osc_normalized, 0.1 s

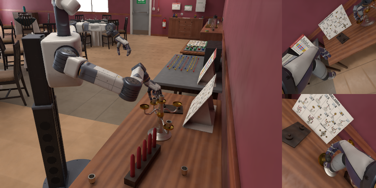R 572 -58 176, 0 -1 -100, 93 -35 0, 25, tips 15 26 124, 24 66 125, 5 65 125, -10 43 56, -22 42 51. L 429 400 373, 0 0 -100, -91 42 0, 55, tips 15 -12 125, 24 -82 125, 6 -82 126, -10 -40 66, -21 -39 59. Base. Camera 223 -1291 769, 19 90 -40, 98 -20 2

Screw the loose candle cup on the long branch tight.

[0.000, 0.000, 0.000, 0.010, 0.006, 0.255, 0.34, 0.001, -0.007, 0.001, 0.000, 0.000, 0.000, 0.000, 0.000, 0.000, 0.000, 0.000, 0.000, 0.000, 0.000, 0.000, 0.000, 0.000, 0.000, 0.000, 0.000, 0.000, -0.15, 0.000, 0.000, 0.000, 0.000, 0.000, 0.000, 0.000, 0.000, 0.000, 0.000, 0.000, 0.000, 0.000, 0.000, 0.000, 0.000, 0.000, 0.000]
